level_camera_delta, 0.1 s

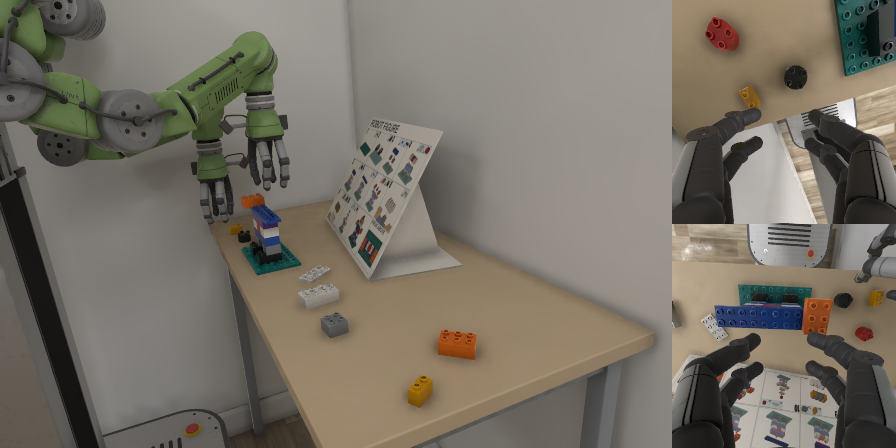R -159 194 945, 0 100 0, -45 0 89, 49, tips 18 -32 146, 18 33 146, -18 33 146, -18 -33 146. L -311 291 1056, 0 100 1, 5 1 -100, 50, tips 18 33 147, 18 -33 147, -18 -33 147, -18 33 146. Base. Camera 363, -2 31 95, 100 8 0

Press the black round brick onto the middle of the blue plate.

R543503474500497500501t500500500i500501500m500500500r500500500 L527510494499515500501t500501499i500500500m500500500r500500500 B500500500
